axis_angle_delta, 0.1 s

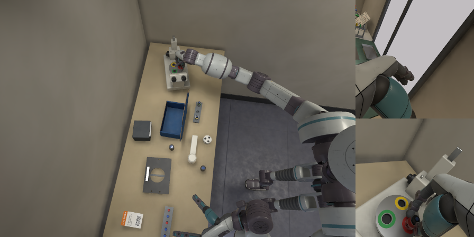R 730 -825 101, 1 0 -100, 39 -92 1, 0, tips 7 44 153, 36 69 155, 9 56 87. L 690 180 578, 78 -42 -47, -47 -88 1, 119, tips 21 14 152, 30 -130 154, 6 -130 154. Base. Camera 709 177 1518, 2 -38 -92, -100 -2 -2

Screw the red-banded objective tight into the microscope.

right position: 0.0 0.0 0.0; rotation: 0.42 0.89 -0.17 0.1; thumb: 1.2 0.6 -0.2; index: -0.5 -0.6 -0.3; middle: 0.0 0.0 -0.1
left position: 0.0 0.0 0.0
base: 0.0 0.0 0.0
